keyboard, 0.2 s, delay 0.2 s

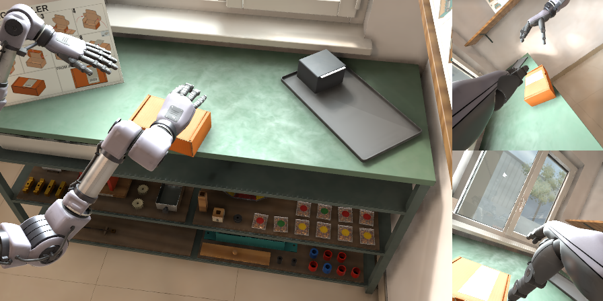R -142 840 868, 7 74 67, 40 -64 66, 96, tips 15 -12 123, 26 106 124, 5 106 125, -16 106 122, -40 102 103. L -437 875 1048, 17 99 -2, -98 17 14, 29, tips 56 -104 74, 30 -143 96, 5 -154 102, -20 -145 97, -44 -122 85. Base. Camera 1866, -1 76 65, 100 2 0

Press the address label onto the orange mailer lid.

esc
